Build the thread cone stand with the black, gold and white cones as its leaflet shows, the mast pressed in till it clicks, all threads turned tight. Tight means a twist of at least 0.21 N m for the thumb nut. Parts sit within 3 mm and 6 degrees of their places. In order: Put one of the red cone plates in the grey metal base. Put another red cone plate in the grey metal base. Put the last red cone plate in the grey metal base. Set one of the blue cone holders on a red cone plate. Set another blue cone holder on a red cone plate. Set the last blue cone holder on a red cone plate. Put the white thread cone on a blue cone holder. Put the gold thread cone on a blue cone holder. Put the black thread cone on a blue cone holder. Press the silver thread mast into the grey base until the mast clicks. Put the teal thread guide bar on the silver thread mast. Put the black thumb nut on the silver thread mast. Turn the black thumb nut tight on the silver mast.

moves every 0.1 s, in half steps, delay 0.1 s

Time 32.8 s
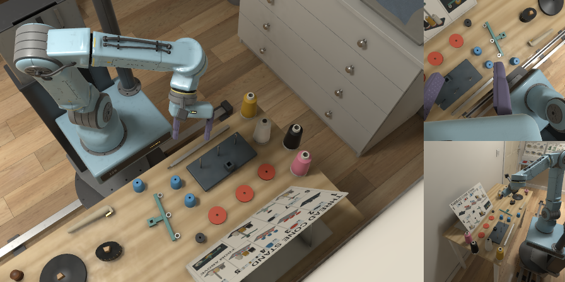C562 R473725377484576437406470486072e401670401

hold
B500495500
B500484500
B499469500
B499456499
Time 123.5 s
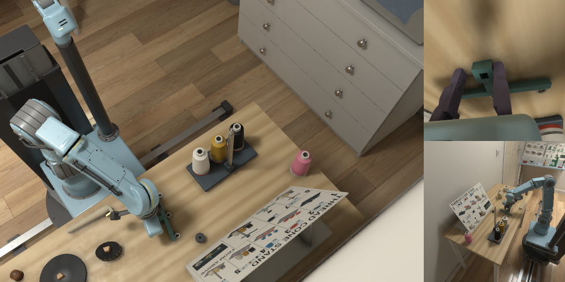C562 R446805348499600500458500591033e383719385

hold
hold
hold
hold
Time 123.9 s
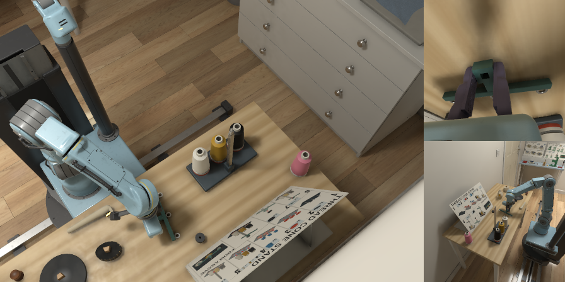C562 R446805348500600500458500591022e383719385

R500498500
R500492500e499492503
R500484500e499482503
R500474500e498474501
R500466500e498466501
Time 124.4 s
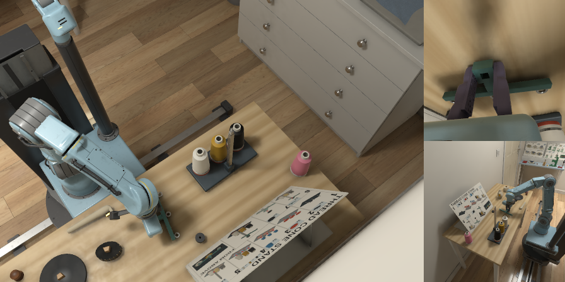C562 R446804348500600500458500591022e383718385

R500456500e498460504
R500450500e496458505
R500450500e498458504
R500460500e498460501
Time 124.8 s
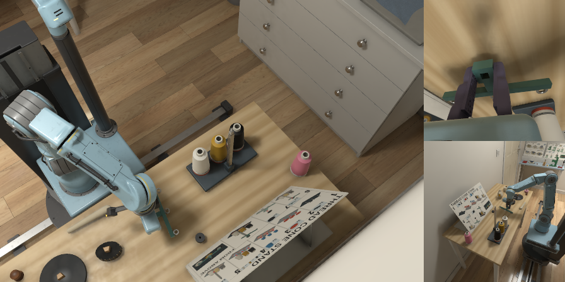C562 R446794348500600500458500591022e382709386

R500464500e500462500
R499464498e500460500
R500462500e500460500
R500462500e499460498
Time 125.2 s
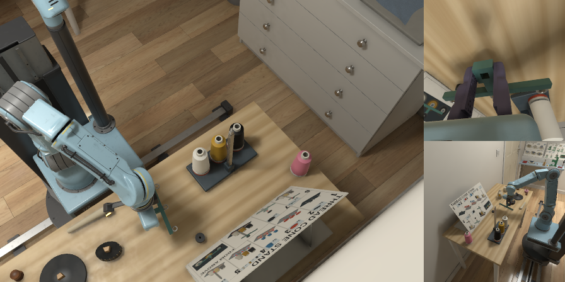C562 R446785348500600500458500591022e382701386

R500458500e498460501
R500460500e498460501
R500462500e500460500
R500462500e500460500
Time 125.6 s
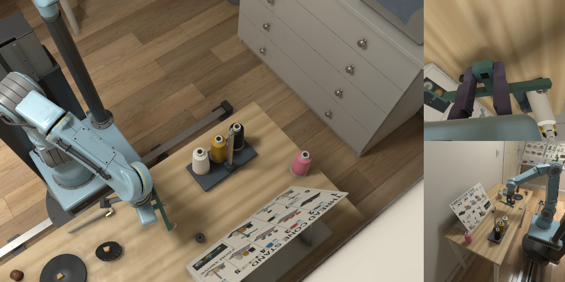C562 R446776348500600500458500591022e382692386

R500462500e498460501
R500460500e498460501
R500462500e500460500
R500460500e500460500
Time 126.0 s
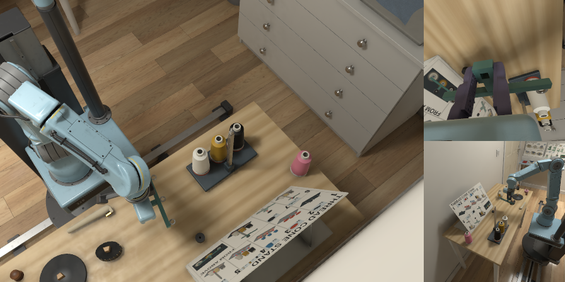C562 R446768348500600500458500591022e382683386

R500462500e498460501
R500460500e498460501
R500460500e498460501
R500462500e500460500
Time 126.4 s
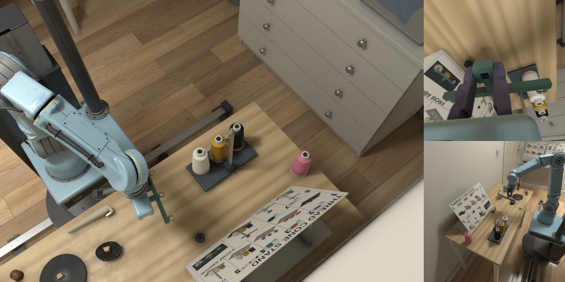C562 R446759348500600500458500591022e382674386

R500460500e498460501
R500460500e498460501
R500464500e499460498
R500472500e501460494
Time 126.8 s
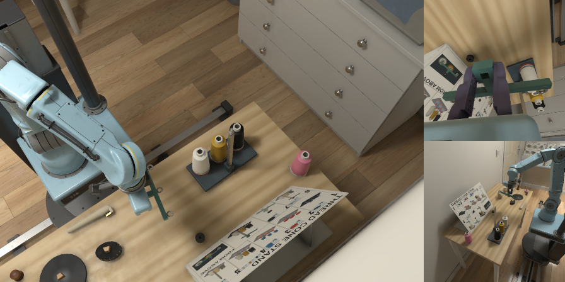C562 R446750348500600500458500591022e382666386

R500480500e502470496
R500488500e500484500
R500496500
hold
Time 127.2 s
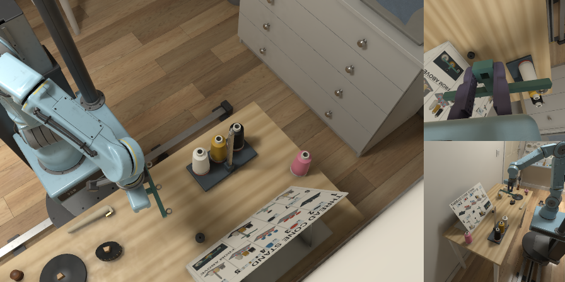C562 R446746348500600500458499591022e383659385

hold
R501496502499498498500
R505488504499492498500
R513480509500484500500
R524476516500474500500
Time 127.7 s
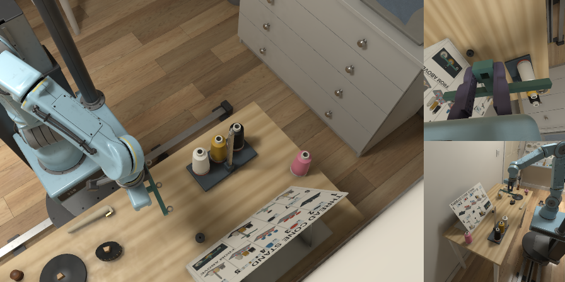C562 R447744349500600500454500589022e382659386

R531476523500468500500
R536476527500466500500
R539480528500464500500
R542482528500464500500
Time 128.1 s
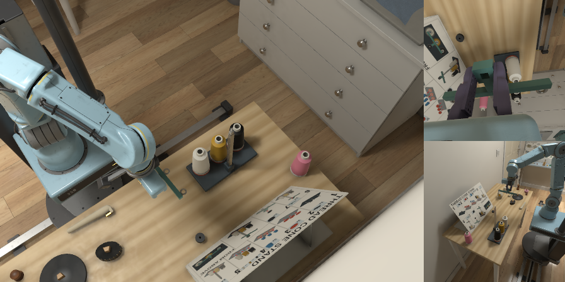C562 R454739354500600500434500575022e384659386

R543482530500464500500
R541484531500464500500
R541486531500464500500
R542488528500466500500
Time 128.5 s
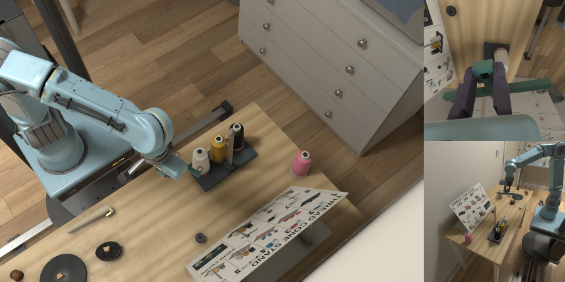C562 R463735360500600500415500553022e387661384

R542488528500464500500
R541490531500464500500
R543490530500466500500
R543492530500464500500
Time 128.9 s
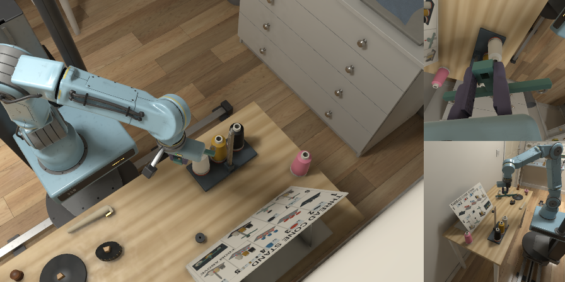C562 R472733367500600499404500528022e393663381

R543492530500464500500
R543492530500466500500
R544494532500464500500
R542496533500464500500
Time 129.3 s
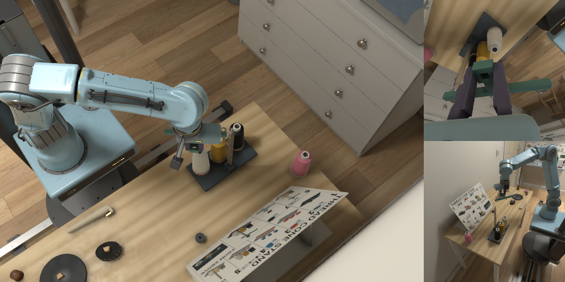C562 R482731374500600499400500501022e400666377

R543498530500466500500
R543498530500464500500
R543498530500464500500
R543500530500466500500
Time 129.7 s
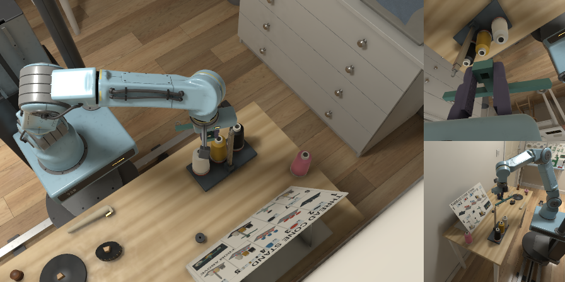C562 R491730381500600499404500473022e409670375

R543504530500464500500
R541508531500464500500
R537508529502468499500
R530508521502476499500
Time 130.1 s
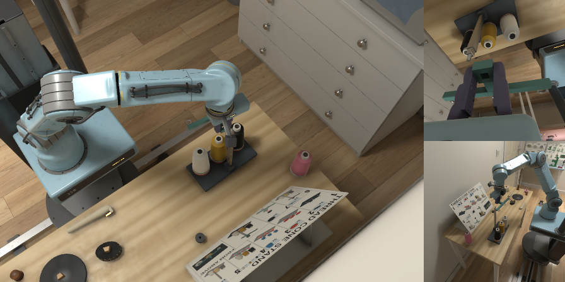C562 R500731388500600499414500449022e419675375

R521508515500482500500
R510504508500490500500
hold
R500498500
